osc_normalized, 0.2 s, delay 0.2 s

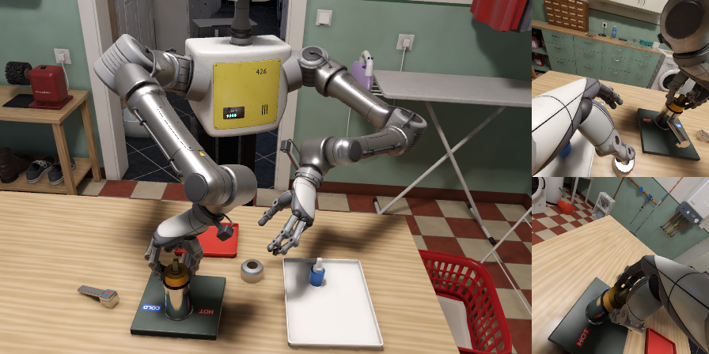R 669 -345 134, 0 0 -100, -37 -93 0, 40, tips 14 22 134, 27 79 135, 7 79 135, -11 47 60. L 636 -129 153, -5 -70 -71, -100 8 0, 85, tips 10 -1 134, 26 -101 136, 7 -102 135, -11 -43 71. Base. Camera 1333 -453 773, -78 35 -52, 37 93 6

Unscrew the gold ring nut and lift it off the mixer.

[-0.002, -0.002, 0.000, 0.005, 0.002, 0.667, 0.51, 0.000, 0.000, 0.000, 0.000, 0.000, 0.000, 0.000, 0.000, 0.000, 0.000, 0.000, 0.000, 0.000, 0.000, 0.000, 0.000, 0.000, 0.000, -0.63, 0.000, 0.000, 0.000, 0.000, 0.000, 0.000, 0.000, 0.000, 0.000, 0.000, 0.000, 0.000, 0.000, 0.000, 0.000]
